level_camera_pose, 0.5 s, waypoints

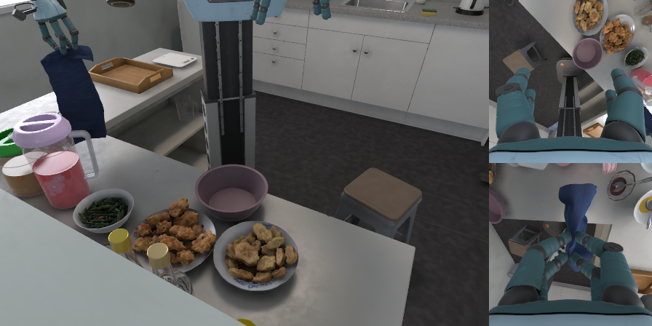R -521 296 965, 19 98 -2, -86 17 48, 0, tips 18 -4 131, 19 11 131, -19 5 131, -19 -11 131. L 87 143 673, 0 100 0, -96 0 -27, 112, tips 19 66 131, 19 -66 131, -19 -66 131, -19 66 131. Camera 678, 0 60 80, 100 1 0
R370574491519598498414517548000t500500500i500500500m500500500r500500500 L522536418500600500404500473112t500500500i500500500m500500500r500500500

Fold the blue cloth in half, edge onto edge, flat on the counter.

Rt500526482i500462473m500462470r500537473
